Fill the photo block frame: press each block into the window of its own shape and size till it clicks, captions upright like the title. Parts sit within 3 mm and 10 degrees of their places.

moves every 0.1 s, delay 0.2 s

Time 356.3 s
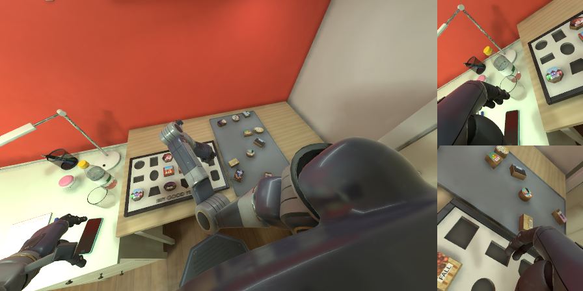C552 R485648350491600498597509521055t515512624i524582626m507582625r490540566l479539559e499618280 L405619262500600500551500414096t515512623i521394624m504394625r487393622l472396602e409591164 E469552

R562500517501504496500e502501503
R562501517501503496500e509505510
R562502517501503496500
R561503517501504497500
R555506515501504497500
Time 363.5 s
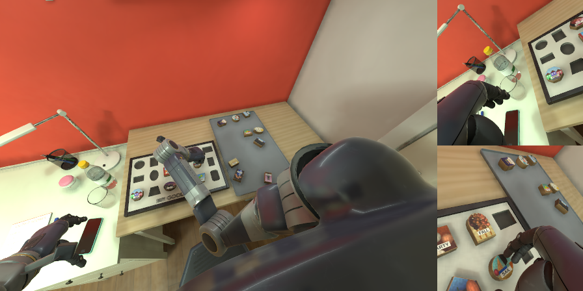C552 R471652344494600495569508572046t515516624i524577626m507577626r490540561l478539555e502621268 L405620262500600500551500414096t515512623i521394624m504394625r487393622l472396602e409591164 E469552

R501512499r500500502
R502517500r500500502l500500502
R501517499i500501500m500502500r500500502
Rr500500502l500500502
Ri500503501m500504501
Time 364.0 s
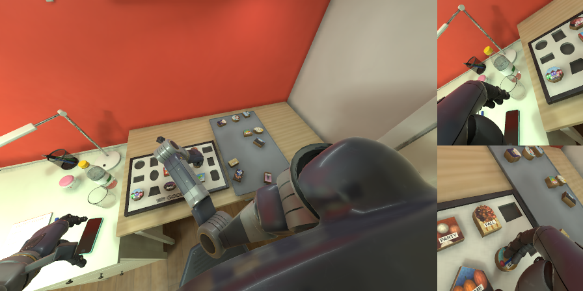C552 R469654344490599493569512572044t515516624i524575625m506575625r490540564l479539558e501620268 L405620262500600500551500414096t515512623i521394624m504394625r487393622l472396602e409591165 E469552

hold
R500513498t500497500i500507502m500509502
R500501498i500508502m500510502
R501490500496499501500i500509502m500511502
R505487507498497501500
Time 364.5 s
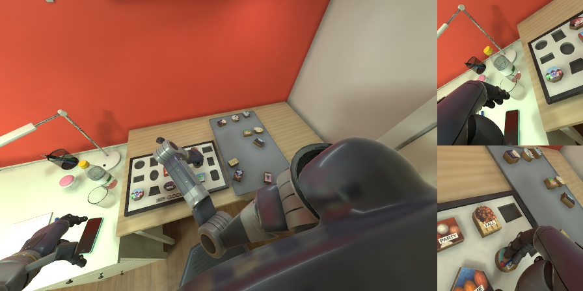C552 R469654344491599494569511572045t515516624i523576624m506575624r490540566l479539560e501620268 L405620262500600500551500414096t515512623i521394624m504394625r487393622l472396602e409591165 E469552

R508488513499494500500i500500499m500499500
R513492523500489500500i500497499m500496499
R517494535502484500500
R521496546503480499500
R524498552503478499500m500499500
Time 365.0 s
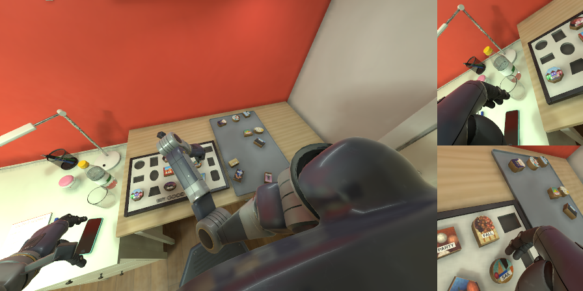C552 R472649349492599489561513578055t515513624i523582625m506583626r490540566l479539560e501620270 L405619262500600500551500414096t515512623i521394624m504394625r487393622l472396602e409591164 E469552

R525500553503477499500i500499500
R525500553504476499500
R525499553504476500500e501494530
R526499553504476500500e501490534
R526500554504477500500
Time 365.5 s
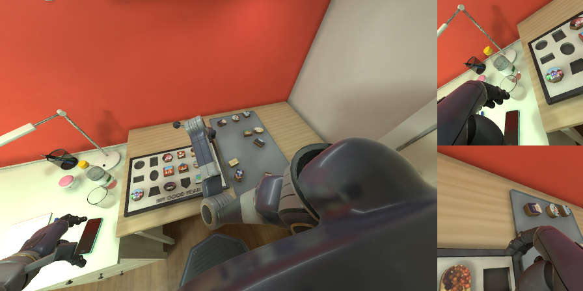C552 R484649377499600492523508597053t515513624i523581625m506581625r490540566l479539560e502619284 L405620262500600500551500414096t515512623i521394624m504394625r487393622l472396602e409591164 E469552

R526500554505477501500
R525500554505476502500
R525502552504477501500
R523505547504479501500
R519509539503482502500
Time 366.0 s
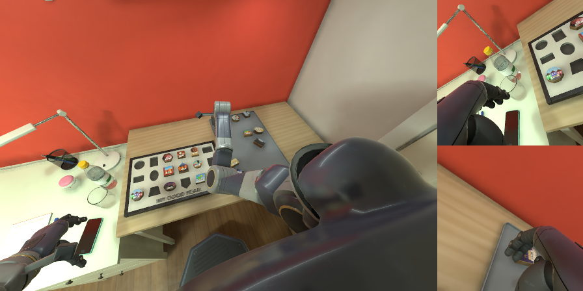C552 R498649407500600498478502598053t515513624i523581625m506581625r490540566l479539560e506611307 L405620262500600500551500414096t515512623i521394624m504394625r487393622l472396602e409591164 E469552

R513510526502488501500
R508509514502493501500
R503505505
R500501501
hold
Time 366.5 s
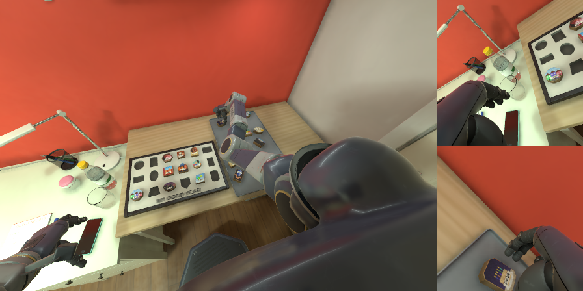C552 R507654425499600501452498587053t515513624i523581625m506581625r490540566l479539560e517600326 L405620261500600500551500414096t515512623i521394624m504394625r487393622l472396602e409591163 E469552

hold
hold
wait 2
R500500498
hold
hold
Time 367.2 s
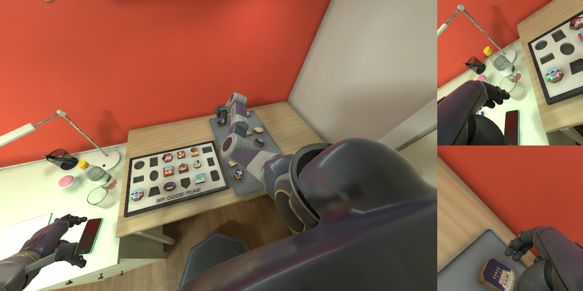C552 R507654426499600502451497587053t515513624i523581625m506581625r490540566l479539560e518600327 L405620262500600500551500414096t515512623i521394624m504394625r487393622l472396602e409591163 E469552

hold
R500510499t500505500i500495500m500495500
R500519498
R500514498i500495500m500495500
R500504499t500504500i500495500m500495500
Rt500504500i500495500m500495500
